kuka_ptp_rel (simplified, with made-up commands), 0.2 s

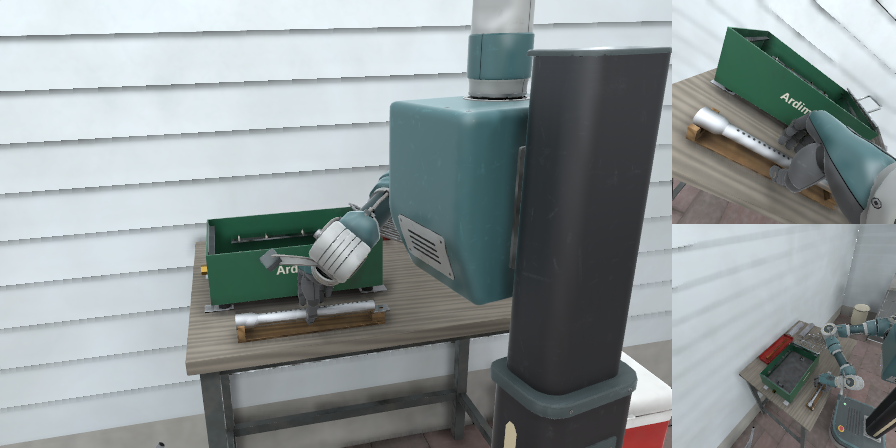R joints 75 -6 -111 117 30 -115 136, 353 151 822, 24 5 -97, 95 -21 23, 35, tips 15 22 124, 21 72 126, 4 72 125, -13 72 121, -27 74 110. Torso joints 644. Base. Camera -483 444 1284, 87 -37 -32, -40 -92 -3

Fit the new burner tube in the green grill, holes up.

PTP_REL {A1 -1.45, A2 0.32, A3 0.10, A4 -0.49, A5 -1.62, A6 -0.20, A7 -0.99}
GRIP(35.2)
